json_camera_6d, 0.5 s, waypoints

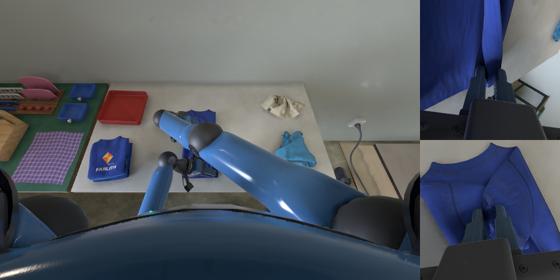R -80 -90 901, 51 -1 86, 85 8 -51, 18. L 7 150 781, 74 32 59, 67 -34 -66, 15. Base. Camera 785, 0 -47 -88
{"right": {"position": [-0.080, -0.090, 0.901], "rotation": [0.065, -0.996, -0.054, 0.855, 0.084, -0.512], "gripper": 0.018}, "left": {"position": [0.007, 0.150, 0.781], "rotation": [0.006, -0.885, 0.466, 0.668, -0.343, -0.660], "gripper": 0.015}, "base": [0.000, 0.000, 0.000]}

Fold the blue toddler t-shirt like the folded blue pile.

{"right": {"position": [-0.099, -0.086, 0.887], "rotation": [0.065, -0.996, -0.055, 0.855, 0.084, -0.512], "gripper": 0.018}, "left": {"position": [-0.016, 0.146, 0.772], "rotation": [0.007, -0.885, 0.466, 0.669, -0.343, -0.659], "gripper": 0.016}, "base": [0.000, 0.000, 0.000]}
